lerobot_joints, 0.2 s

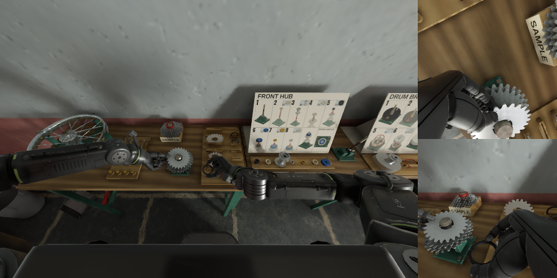R joints 48 49 -93 133 -4 -48 127, 374 3 965, 1 74 -67, 100 -1 1, 24, tips 13 14 104, 12 65 105, 6 37 56, -8 34 50, -18 34 45. L joints 79 70 -112 118 80 -31 151, 439 180 949, 31 -89 -33, -1 -35 94, 0, tips 13 -34 104, 20 -43 105, 6 -44 105, -8 -36 47, -18 -35 43. Torso joints 812. Base. Head 0 52. Camera 128 1 1475, 62 0 -79, 0 -100 0
{"right_j1.pos": 48.0, "right_j2.pos": 48.8, "right_j3.pos": -92.6, "right_j4.pos": 132.7, "right_j5.pos": -4.5, "right_j6.pos": -48.0, "right_j7.pos": 126.7, "right_grip.pos": 30, "right_thumb_x.pos": 12.5, "right_thumb_y.pos": 14.1, "right_thumb_z.pos": 104.3, "right_index_x.pos": 12.3, "right_index_y.pos": 64.9, "right_index_z.pos": 105.3, "right_middle_x.pos": 5.6, "right_middle_y.pos": 36.9, "right_middle_z.pos": 55.5, "right_ring_x.pos": -8.3, "right_ring_y.pos": 34.4, "right_ring_z.pos": 50.2, "right_little_x.pos": -18.0, "right_little_y.pos": 34.1, "right_little_z.pos": 45.0, "left_j1.pos": 78.5, "left_j2.pos": 69.9, "left_j3.pos": -111.7, "left_j4.pos": 118.1, "left_j5.pos": 79.8, "left_j6.pos": -30.6, "left_j7.pos": 151.2, "left_grip.pos": 0, "left_thumb_x.pos": 12.7, "left_thumb_y.pos": -33.8, "left_thumb_z.pos": 103.8, "left_index_x.pos": 20.0, "left_index_y.pos": -43.2, "left_index_z.pos": 105.3, "left_middle_x.pos": 5.8, "left_middle_y.pos": -44.1, "left_middle_z.pos": 105.0, "left_ring_x.pos": -8.4, "left_ring_y.pos": -36.0, "left_ring_z.pos": 47.0, "left_little_x.pos": -18.2, "left_little_y.pos": -35.0, "left_little_z.pos": 43.1, "t1.pos": 812.3, "forward.pos": 0.0, "left.pos": 0.0, "turn_left.pos": 0.0, "pan.pos": 0.1, "tilt.pos": 51.9}

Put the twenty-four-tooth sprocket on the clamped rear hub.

{"right_j1.pos": 48.0, "right_j2.pos": 48.8, "right_j3.pos": -92.6, "right_j4.pos": 132.7, "right_j5.pos": -4.5, "right_j6.pos": -47.9, "right_j7.pos": 126.7, "right_grip.pos": 12, "right_thumb_x.pos": 12.7, "right_thumb_y.pos": 19.8, "right_thumb_z.pos": 103.6, "right_index_x.pos": 13.4, "right_index_y.pos": 59.0, "right_index_z.pos": 104.1, "right_middle_x.pos": 5.6, "right_middle_y.pos": 36.9, "right_middle_z.pos": 55.4, "right_ring_x.pos": -8.4, "right_ring_y.pos": 34.5, "right_ring_z.pos": 50.3, "right_little_x.pos": -17.7, "right_little_y.pos": 34.1, "right_little_z.pos": 44.8, "left_j1.pos": 79.5, "left_j2.pos": 68.2, "left_j3.pos": -111.6, "left_j4.pos": 119.4, "left_j5.pos": 71.7, "left_j6.pos": -36.1, "left_j7.pos": 159.1, "left_grip.pos": 0, "left_thumb_x.pos": 15.1, "left_thumb_y.pos": -47.0, "left_thumb_z.pos": 98.8, "left_index_x.pos": 18.2, "left_index_y.pos": -36.5, "left_index_z.pos": 102.3, "left_middle_x.pos": 4.2, "left_middle_y.pos": -38.8, "left_middle_z.pos": 101.7, "left_ring_x.pos": -8.6, "left_ring_y.pos": -35.4, "left_ring_z.pos": 46.6, "left_little_x.pos": -17.7, "left_little_y.pos": -34.2, "left_little_z.pos": 43.7, "t1.pos": 812.3, "forward.pos": 0.0, "left.pos": -0.2, "turn_left.pos": 0.0, "pan.pos": 0.1, "tilt.pos": 51.9}
